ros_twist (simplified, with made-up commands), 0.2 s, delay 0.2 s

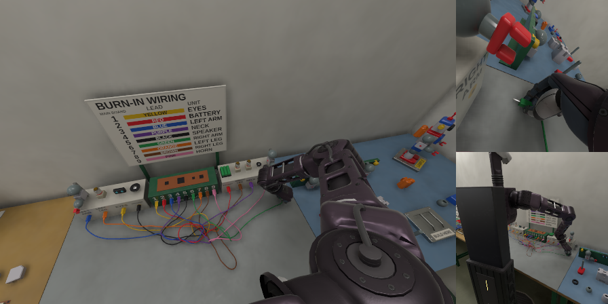R 347 -438 14, 8 -5 -100, -58 -81 -1, 6, tips 12 30 104, 21 47 106, 5 49 105, -8 33 49, -18 33 44. Base. Head -28 46. Camera 121 -41 714, 61 -33 -72, -47 -88 0

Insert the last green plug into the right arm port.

twist: {linear: {x: 0.010, y: 0.006, z: 0.049}, angular: {x: 0.54, y: -0.22, z: 0.14}}
gripper: {position: 0.000}
thumb: {thumb_x: -0.001, thumb_y: -0.015, thumb_z: 0.005}
index: {index_x: 0.000, index_y: 0.000, index_z: 0.000}
middle: {middle_x: 0.004, middle_y: 0.005, middle_z: 0.001}
ring: {ring_x: -0.005, ring_y: 0.004, ring_z: -0.003}
little: {little_x: -0.001, little_y: 0.004, little_z: -0.006}
cmd_vel: {linear: {x: 0.000, y: 0.000}, angular: {z: 0.00}}
head: {pan: 0.00, tilt: 0.00}
